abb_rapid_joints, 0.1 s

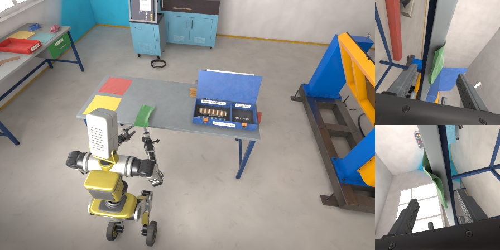R joints 12 6 -24 86 -160 7 81, 584 -40 0, 90 43 -3, -3 1 -100, 68. L joints 17 18 -33 86 -165 3 100, 588 69 0, 87 -48 -3, 3 0 100, 70. Torso joints 332. Base. Camera -580 -524 1386, 68 6 -73, 12 -99 2
T_ROB_R: MoveAbsJ [12.3,5.6,-24.5,86.4,-159.8,7.0,81.1], vmax, fine, tool0;
T_ROB_R: g_MoveTo 68.2;
T_ROB_L: MoveAbsJ [17.3,18.1,-32.8,86.1,-165.0,3.3,100.2], vmax, fine, tool0;
T_ROB_L: g_MoveTo 70.1;
Set_torso [331.7];
Set_base [0.0,0.0,0.0];

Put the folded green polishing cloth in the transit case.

T_ROB_R: MoveAbsJ [15.3,5.7,-25.1,83.0,-158.4,6.3,81.1], vmax, fine, tool0;
T_ROB_L: MoveAbsJ [20.6,17.5,-34.2,82.3,-163.7,2.4,100.2], vmax, fine, tool0;
T_ROB_L: g_MoveTo 67.1;
Set_base [0.2,0.0,0.0];
